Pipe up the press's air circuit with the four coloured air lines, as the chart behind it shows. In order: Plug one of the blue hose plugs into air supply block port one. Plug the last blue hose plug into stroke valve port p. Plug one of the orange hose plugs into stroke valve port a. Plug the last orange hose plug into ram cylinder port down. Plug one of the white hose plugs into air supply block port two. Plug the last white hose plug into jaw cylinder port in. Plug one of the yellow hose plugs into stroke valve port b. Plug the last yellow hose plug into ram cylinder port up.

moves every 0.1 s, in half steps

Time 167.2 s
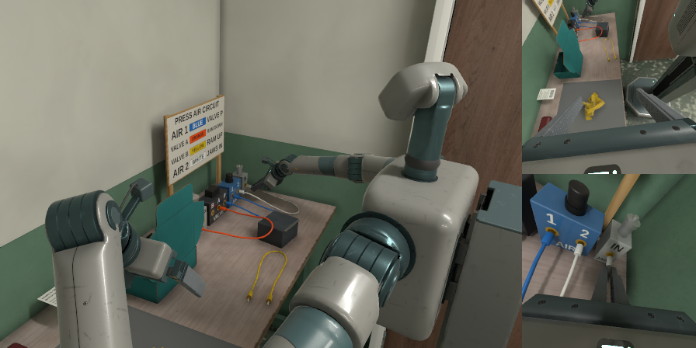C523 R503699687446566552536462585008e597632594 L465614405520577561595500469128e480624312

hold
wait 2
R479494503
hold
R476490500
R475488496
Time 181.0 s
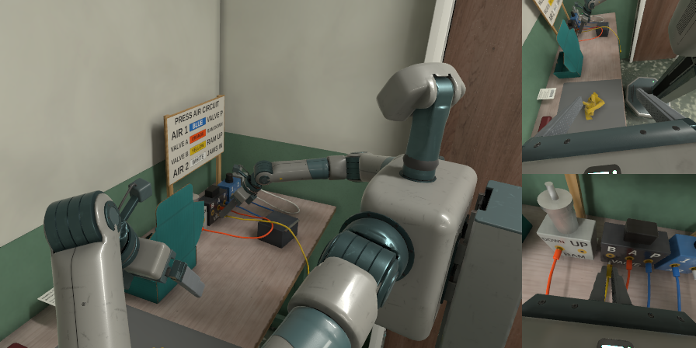C523 R473696616444579524539500592012e596631595 L464615405520577561595500469128e480624312

hold
hold
hold
hold
hold
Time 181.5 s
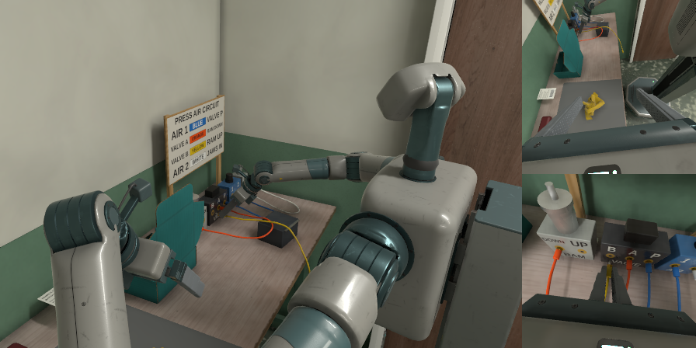C523 R473696616444579524539500592012e596631595 L464615405520577561595500469128e480624312

hold
hold
hold
hold
hold
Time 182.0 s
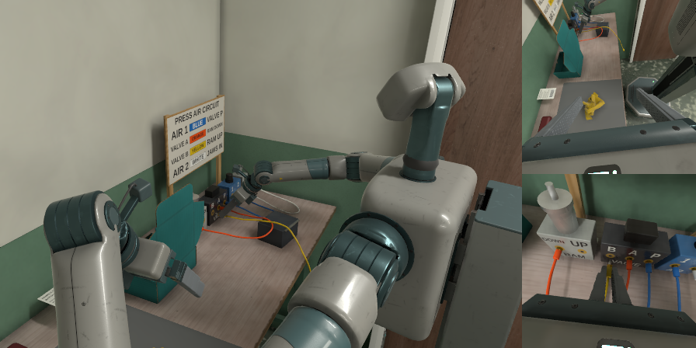C523 R473696616444579524539500592012e596631595 L464615405520577561595500469128e480624312

hold
hold
hold
hold
hold
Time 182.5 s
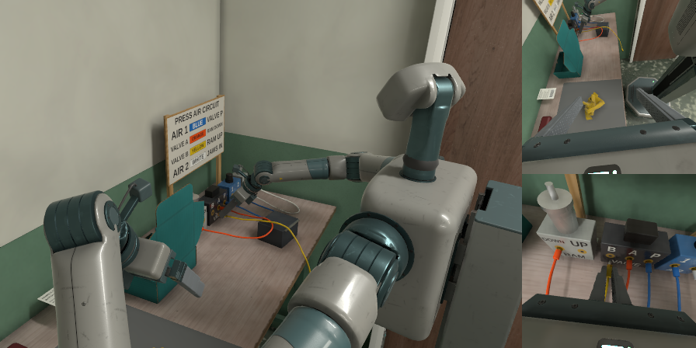C523 R473696616444579524539500592012e596631595 L464615405520577561595500469128e480624312

hold
hold
hold
hold
hold
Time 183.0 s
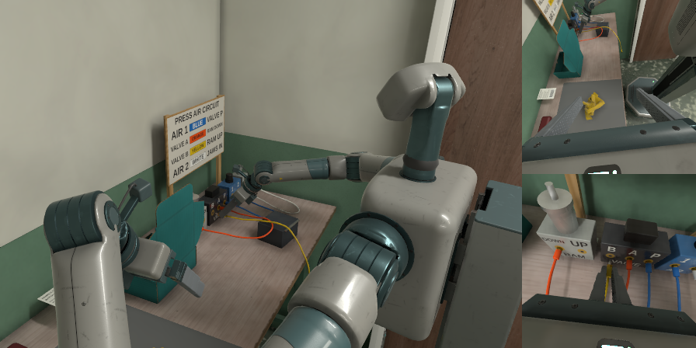C523 R473696616444579524539500592012e596631595 L464615405520577561595500469128e480624312

hold
hold
hold
hold
hold
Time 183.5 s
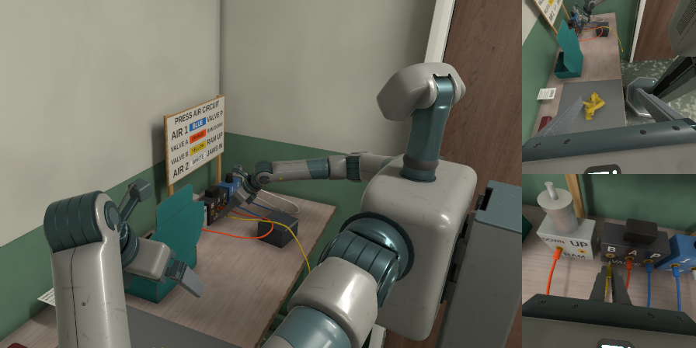C523 R473696616444579524539500592012e596631595 L464615405520577561595500469128e480624312

hold
hold
hold
hold
hold
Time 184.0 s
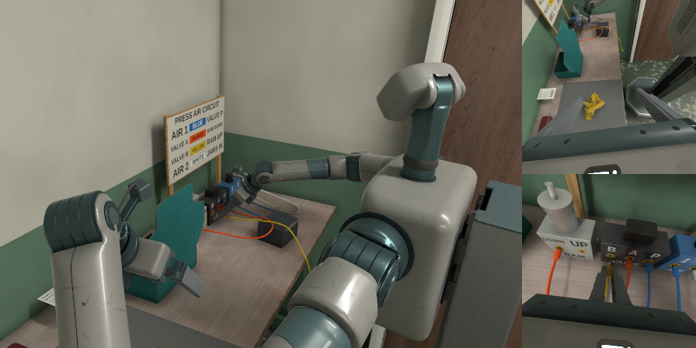C523 R473696616444579524539500592012e596631595 L464615405520577561595500469128e480624312

hold
hold
hold
hold
hold
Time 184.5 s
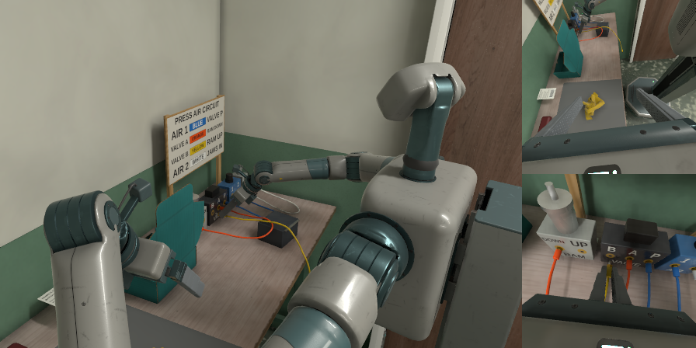C523 R473696616444579524539500592012e596631595 L464615405520577561595500469128e480624312

hold
hold
hold
hold
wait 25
R496498501500500503500
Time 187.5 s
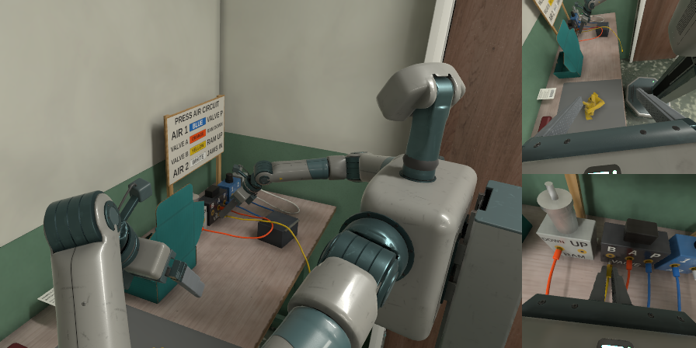C523 R473696616444579524539500592012e596631595 L464615405520577561595500469128e480624312

R489498502500502503500
R481498506
R478498509
R474498510
R472498511
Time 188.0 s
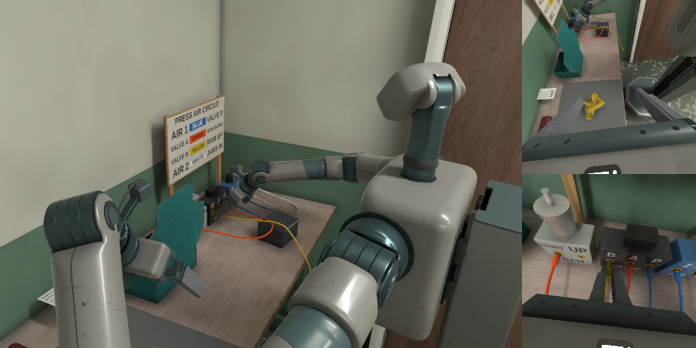C523 R469696618443579524540500592012e592631594 L464615405520577561595500469128e480624312

R471496515
R468498515
R471496515
hold
hold
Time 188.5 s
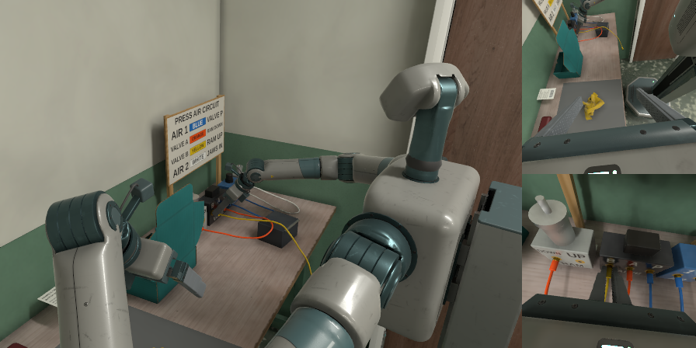C523 R467696619445580523539501592013e587631593 L465614404520576561595500469128e480623312

hold
hold
hold
hold
R496498504501500504500
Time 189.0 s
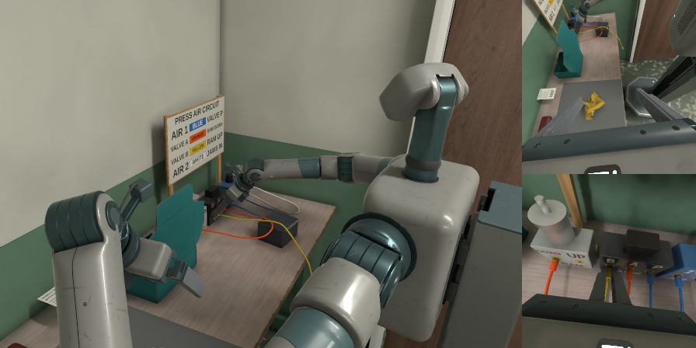C523 R467696619445580523540500592012e587631593 L464614404520576561595500469128e480623312

R504498499501500501500
R506498497
R506498497
R504498496499500501500
hold
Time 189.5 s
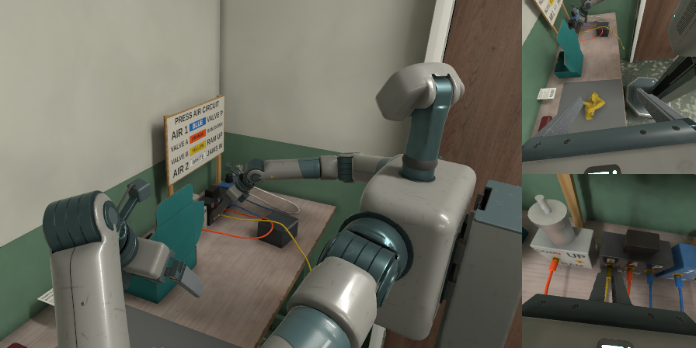C523 R467696619445580524540500592012e588631593 L464615405520577561595500469128e480624312

hold
hold
hold
R506498497
hold
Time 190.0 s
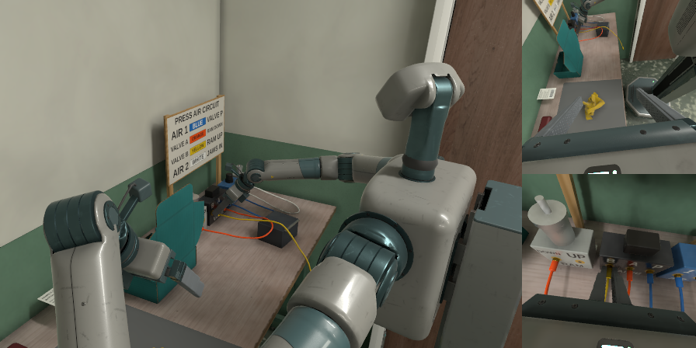C523 R467696619444580524540501592012e589631593 L464615405520577561595500469128e480624312

R506498497500500500516
hold
hold
hold
R509490498500500500506
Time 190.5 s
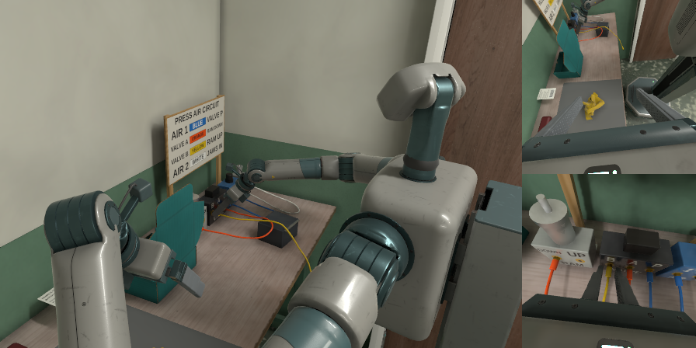C523 R467696619444580524540501592034e589631593 L464615405520577561595500469128e480624312

R520470493
R536442486
R546420480
R554410476
R555408475e551452518
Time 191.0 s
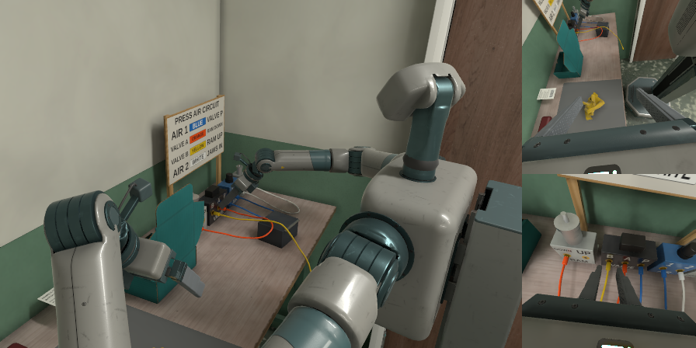C523 R475682615444579524540500592034e597626596 L464615405520576561595500469128e480624312

R552414477
R546422480
R536444484
R522468491
hold
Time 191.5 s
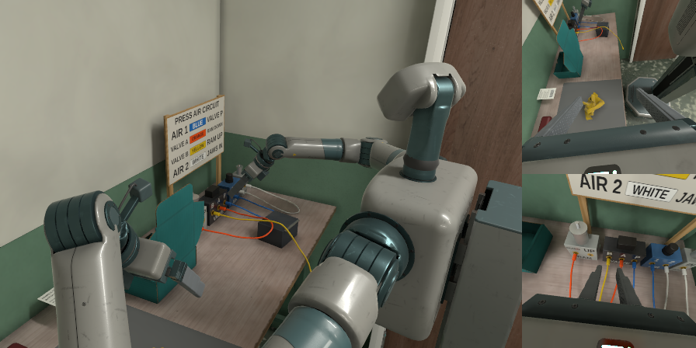C523 R483669612444579524540500592034e606618599 L464615405520576561595500469128e480624312

hold
hold
B498504500
B492515500
R502496496 B484528500
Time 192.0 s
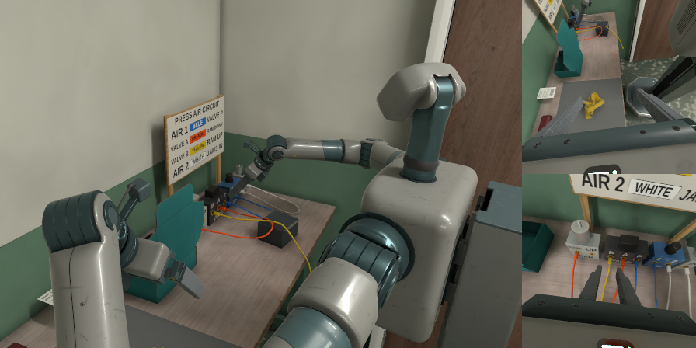C523 R483670610444580523540501592034e606618596 L464614404520577561595500469128e480624310

R501490489 B480536500
B481535500
B486526500
hold
hold
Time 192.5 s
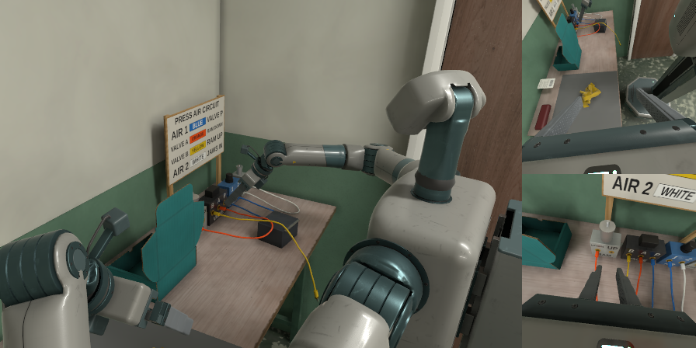C523 R481668591444579524540500592034e604618580 L462615384520576562595500469128e479623293

R505508514497500500500
hold
hold
hold
hold
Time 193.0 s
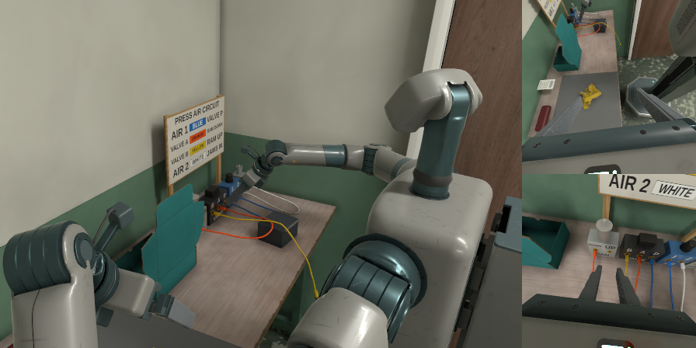C523 R482669593445580524540501592034e605618581 L463615386520576561595500469128e479624294

hold
hold
hold
hold
hold
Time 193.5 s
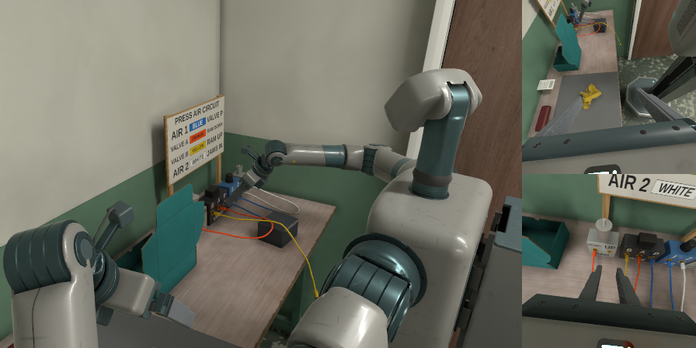C523 R482669593445580523540501592034e604618580 L463615386520577561595500469128e479624294

R518496487500484500500
R534496478501468501500
R548496470501456501500
R553496469501452501500
R553496466501452501500
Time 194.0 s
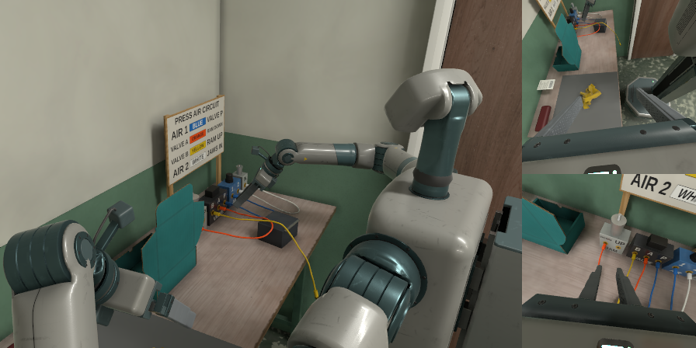C523 R489669588440579510515500599034e614616581 L463614386520576561595500469128e479624294

R551498467501452501500
R553498466503452500500
R554500468504452502500
R555500469504452502500
R555502469506452500500
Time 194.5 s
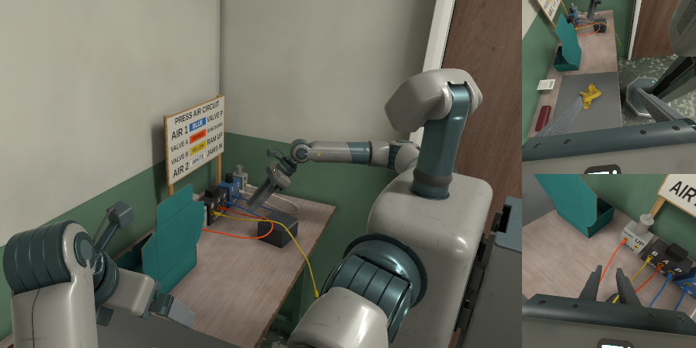C523 R501669582439579490480496598034e626614580 L463615386520576561595500469128e479624294

R557502470507452502500
R558504469508452500500
R558506469508452500500
R558506469508452500500
R557508470510452502500
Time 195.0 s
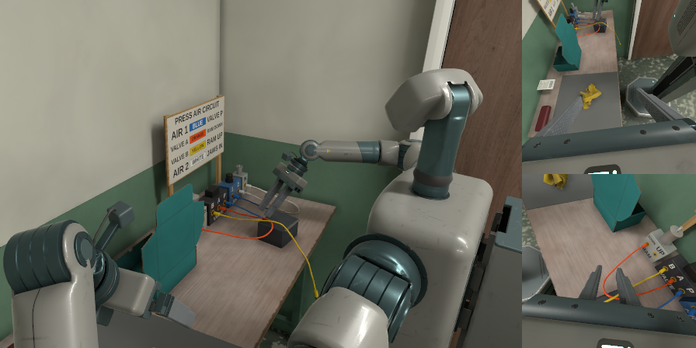C523 R513671575445580475447490584034e634613579 L463615386520577561595500469128e479624294

R558510472513452502500
R559510473513454502500
R559510473513454502500
R559512473514454501500
R558514475515454502500
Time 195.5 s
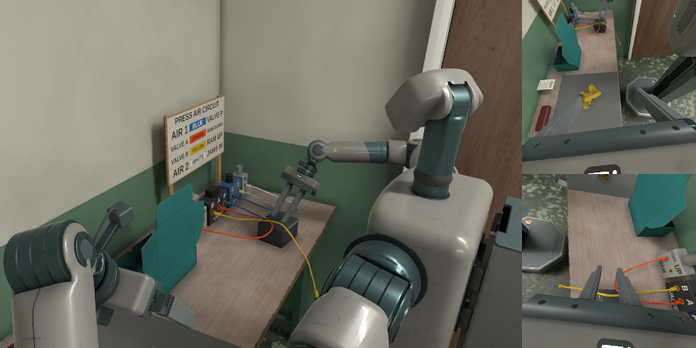C523 R526673570454582465422481559034e640611577 L463615386520577561595500469128e479624294

R558516475517454504500
R558518478517456504500
R558518478517456504500
R556518479517456504500
R556520479518456505500
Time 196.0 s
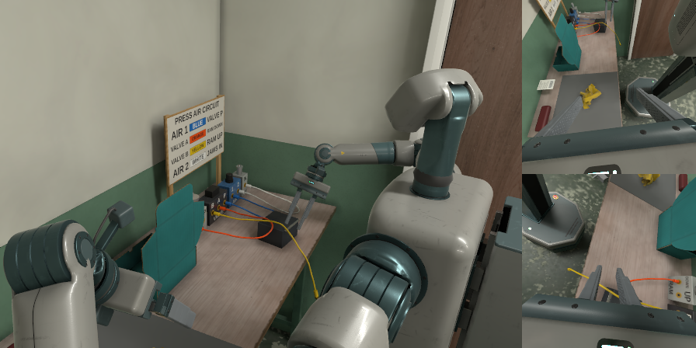C523 R538677566463585463408472527034e645610576 L463615386520577561595500469128e479624294

R556522479521456505500
R555524480521458505500
R555526483521458505500
R552528483521458508500
R550528484521458508500
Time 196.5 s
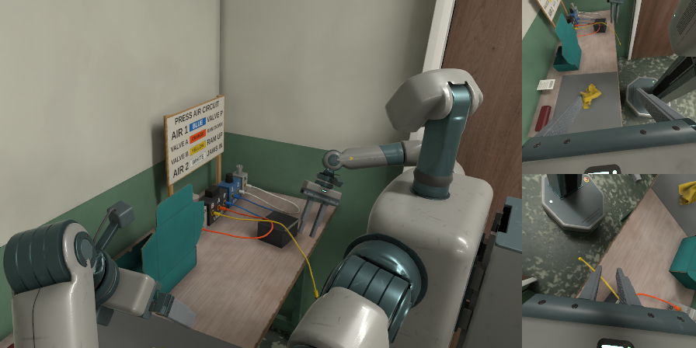C523 R549683562470589466406466492034e652607573 L463615386520577561595500469128e479624294

R550530484522458510500
R549530486524460508500
R548532484525460510500
R545534487523460511500
R543536488523460511500
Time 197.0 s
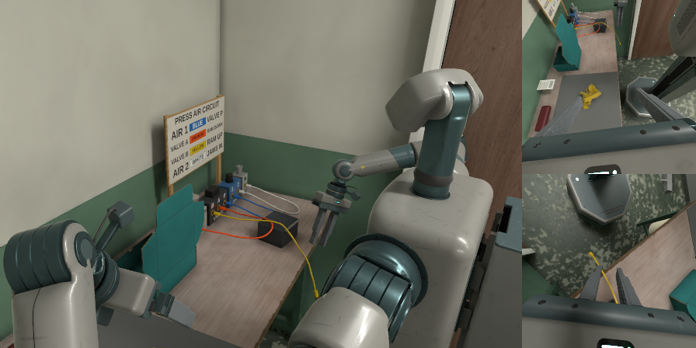C523 R559691559473592473417463458034e658603571 L463615386520577561595500469128e479624294

R542538489523462511500
R539538489525462513500
R537540491526462514500
R533540492526462514500
R530542492526464514500
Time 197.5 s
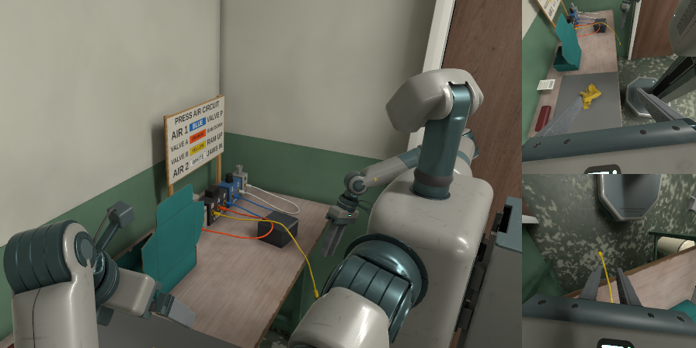C523 R567700557469594483437467430034e664599568 L463615386520577561595500469128e479624294

R526544493525464515500
R523546493526464517500
R520546495526464517500
R517546495526464517500
R514548498526464517500
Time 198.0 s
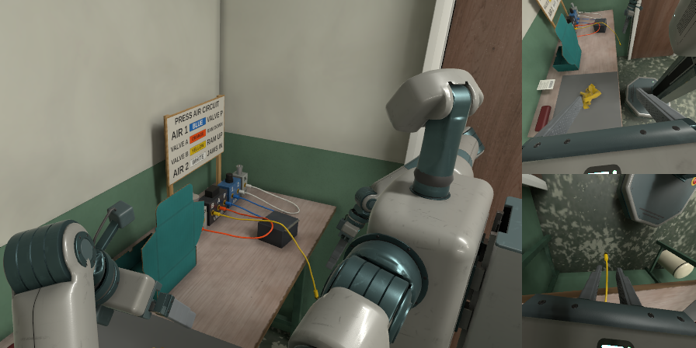C523 R571710556461592491463476410034e666598566 L463615386520577561595500469128e479624294

R510548499526466520500
R506548500525468518500
R504544499520474517500
R501528499514482509500
R501514499507492505500
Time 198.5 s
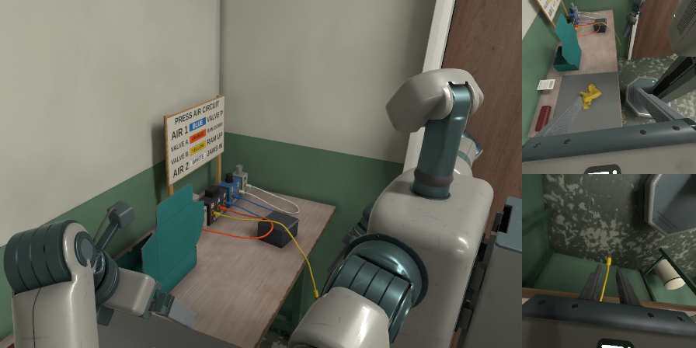C523 R572719556452588496484486402034e666601567 L463615386520577561595500469128e479624294

hold
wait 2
R501498499
hold
R496512498500500500492
R486534496500500503500
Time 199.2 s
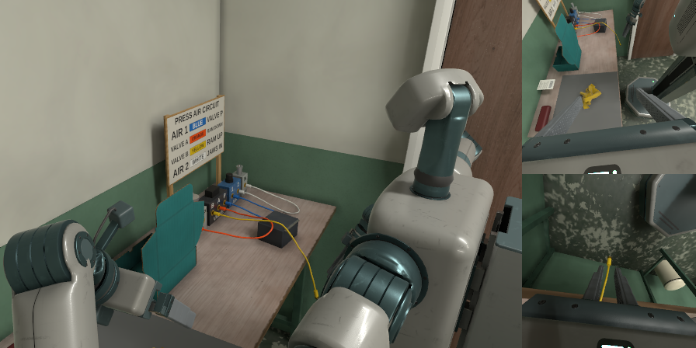C523 R572721556452587496485487402026e665602567 L463615386520577561595500469128e479624294

R475558496
R469568496500500506500
R466568495e460562515
R469558496501502504500e463554512
R472544498
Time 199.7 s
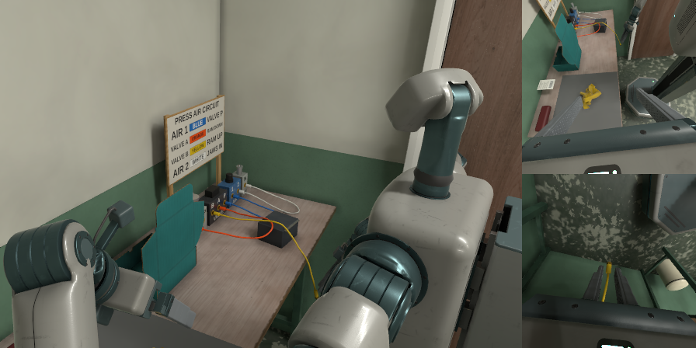C523 R565733555449586496485486402026e658614570 L463614386520577561595500469128e479624294

R477534499
R483522499
hold
hold
hold
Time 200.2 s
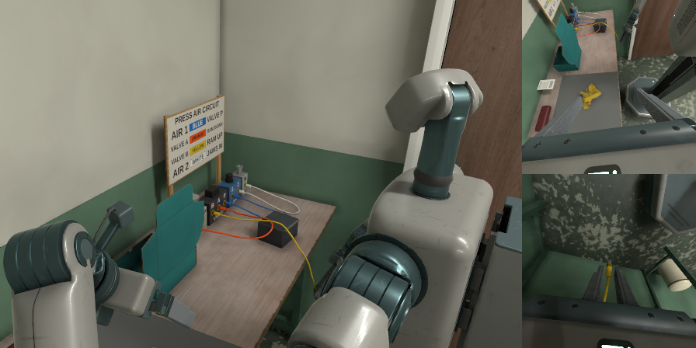C523 R562738555449586497485487402026e654619570 L463615386520577561595500469128e479624294

R501498499500500500474
hold
hold
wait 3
R504474499492514494500
R509448498485526489500
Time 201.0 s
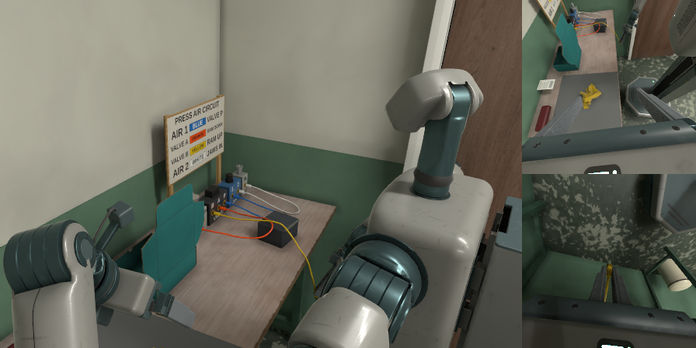C523 R562738555449586496484487402013e654619571 L463615386520577561595500469128e479624294

R509428495478536485500
R506424489477538483500
R501424486474538483500
R498424483475538485500
R493424480474540486500
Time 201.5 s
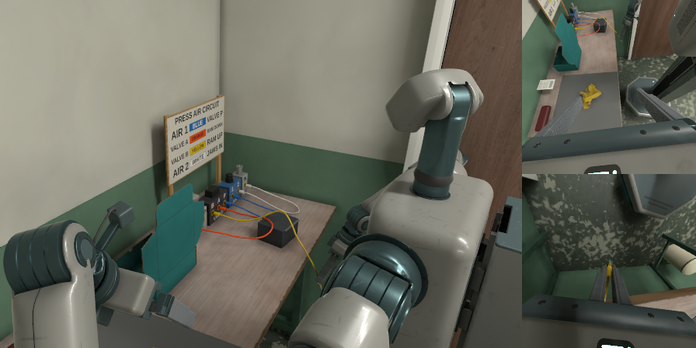C523 R563722554459591494454474415013e658610570 L463615386520577561595500469128e479624294

R488424481475540487500
R481424479475540487500
R477426478475540487500
R471428477475540487500
R466430477474540489500
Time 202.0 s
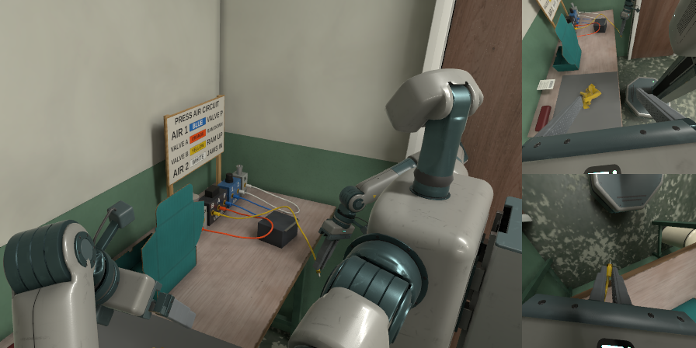C523 R559705549466593489428467439013e658607571 L463615386520577561595500469128e479624294

R460432477475540490500
R457434476475540490500
R453436478476542492500
R447438480475542493500
R441440483476542494500
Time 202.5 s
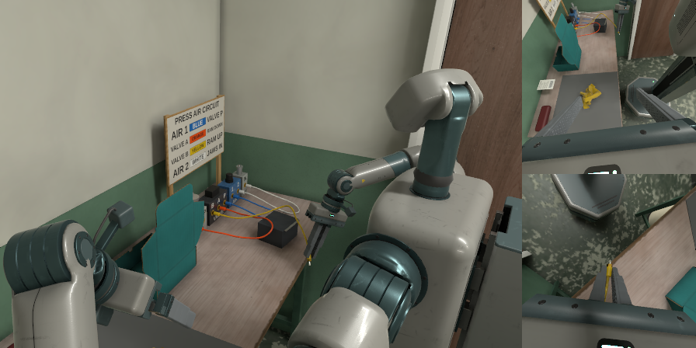C523 R549691545469593482411464471013e651608573 L463615386520577561595500469128e479624294

R437444487476542494500
R433448491476542494500e445510520
R429452496478542496500
R426456499478542496500
R425460503479544497500
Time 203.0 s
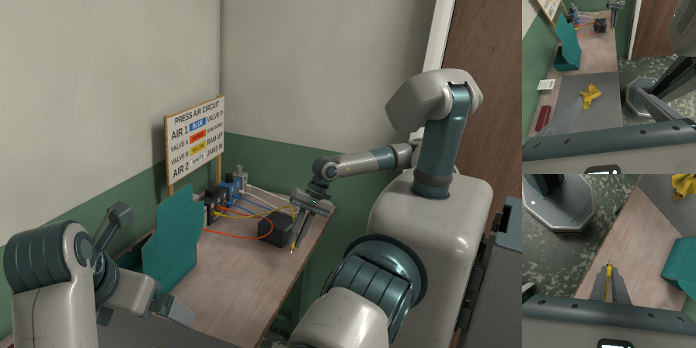C523 R534680543466591476406467507013e640611577 L463615386520577561595500469128e479624294

R423464510479544497500
R421468517480544499500
R421472523480544502500
R421478528480544502500
R422482535480546502500
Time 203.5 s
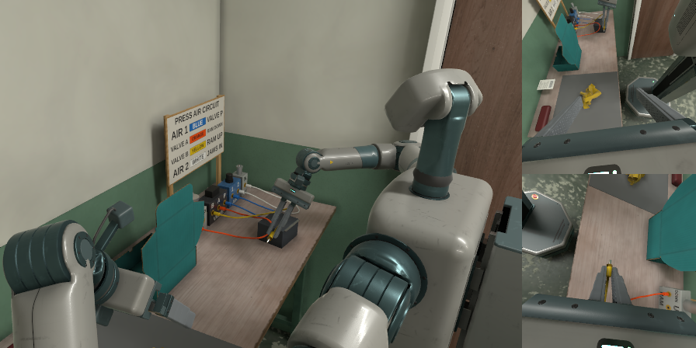C523 R518674545460588474412471539013e628614580 L463615386520577561595500469128e479624294

R423488540483546502500
R427492547483546502500
R431496554484546503500
R436502560484546503500e464508502
R440506565486546505500
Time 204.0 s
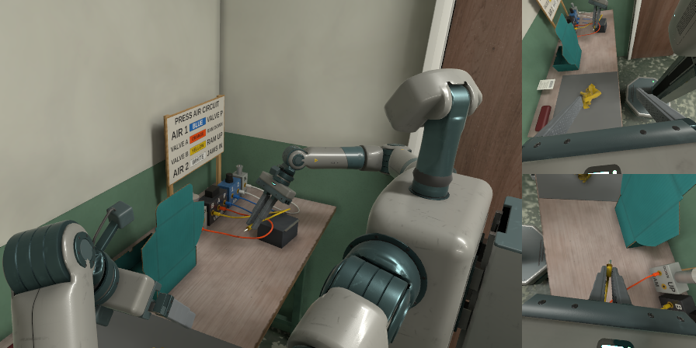C523 R500673557450584478434480572013e619617580 L463615386520577561595500469128e479624294

R445510568486546505500
R448512571487548506500
R452516572487548506500
R455520575490548507500
R458524576490548507500
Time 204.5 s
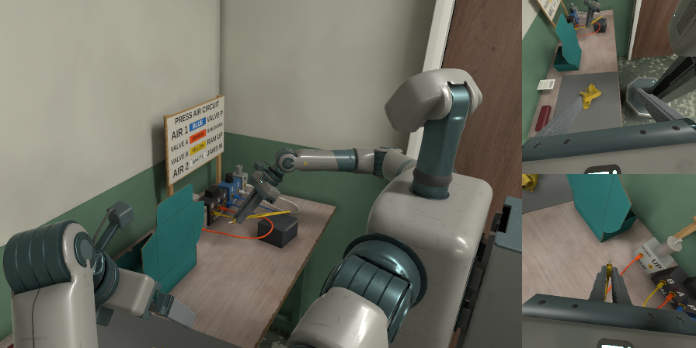C523 R488676572441580488464487592013e613621580 L463615386520577561595500469128e479624294

R459528574490548507500
R463532573491548508500
R464536570491548508500
R464542567493548507500
R461546562494548508500
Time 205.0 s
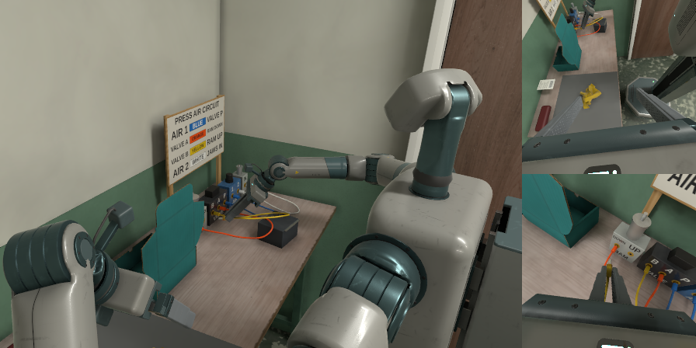C523 R479684588436577504499494600013e607626579 L463615386520577561595500469128e479624294

R460552555495548507500
R458550549497548508500
R458546543497548508500
R458536535497542508500e444538480
R471524521498528504500
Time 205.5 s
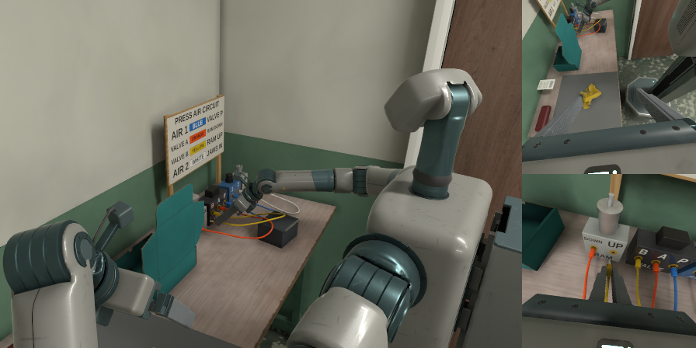C523 R469694598437574523534500594013e597636575 L463615386520577561595500469128e479624294

R485508511500514503500
R497502503
hold
R501498499
hold
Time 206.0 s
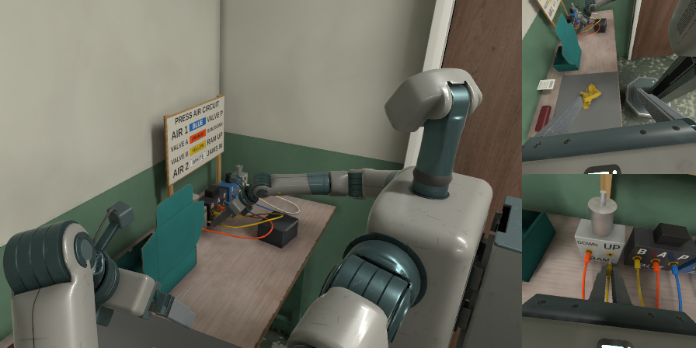C523 R467696599437573527539500592013e594637574 L463615386520577561595500469128e479624294

hold
hold
R491498502500502500500
R481498506
R475498509501502499500
R475498511
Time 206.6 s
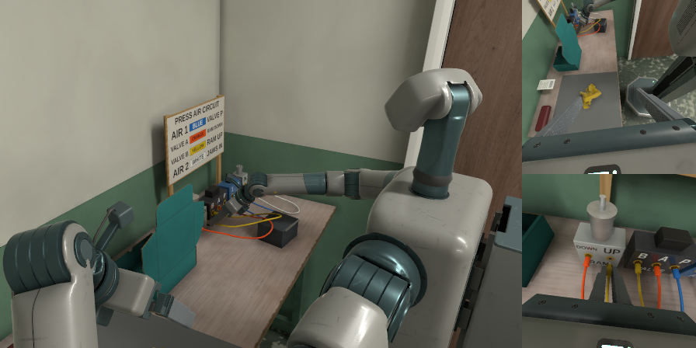C523 R464696600438573527540500592013e591637573 L463615386520577561595500469128e479624294

R475498511
R474498513
R471498513
R470498514
R472498514
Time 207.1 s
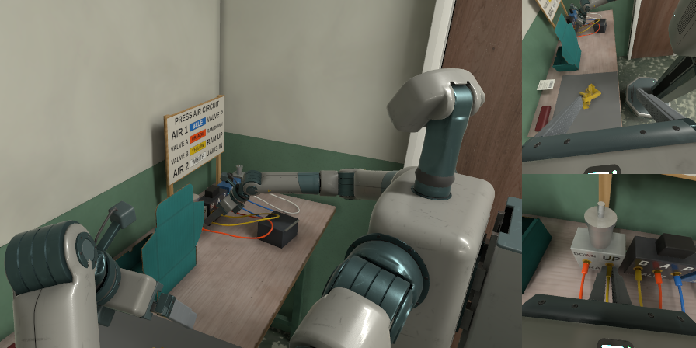C523 R460696602439575527540500592013e585637572 L463614386520576561595500469128e479624294

hold
hold
hold
R496498504503500503500
R506498500500500500500
R509498498
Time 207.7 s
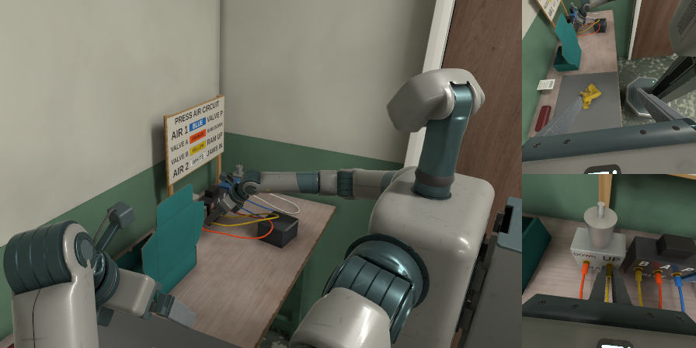C523 R460696602440575527540499592013e584637572 L463615386520577561595500469128e479623294

hold
hold
R503498497500500500500
hold
R503498497500500500516
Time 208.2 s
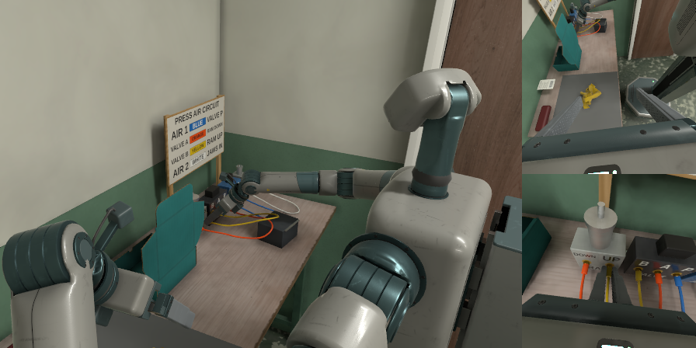C523 R460696602440575527540499592013e585637572 L463615386520577561595500469128e479624294

hold
hold
hold
R504496499
R516482494
